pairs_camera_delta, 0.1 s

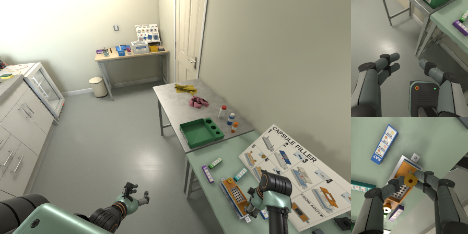R 343 410 628, -1 75 66, -56 54 -63, 17, tips 0 -17 145, 12 18 146, -12 16 146. L -159 336 614, 22 10 97, 95 21 -24, 38, tips 0 28 145, 12 -28 147, -12 -27 146. Base. Camera 823, 0 -74 -67

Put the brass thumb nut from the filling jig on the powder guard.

R: position x=+0 y=+0 z=+0 rotation rx=+0.0 ry=-0.2 rz=-0.2 grip=-15 thumb thumb_x=+0 thumb_y=+14 thumb_z=-6 index index_x=+0 index_y=-13 index_z=-5 middle middle_x=+0 middle_y=-10 middle_z=-4 | L: position x=+0 y=+0 z=+0 grip=+1 thumb thumb_x=+0 thumb_y=+0 thumb_z=+0 index index_x=+0 index_y=-1 index_z=-1 middle middle_x=+0 middle_y=+0 middle_z=+0 | base forward=+0 left=+0 turn_left=+0.0
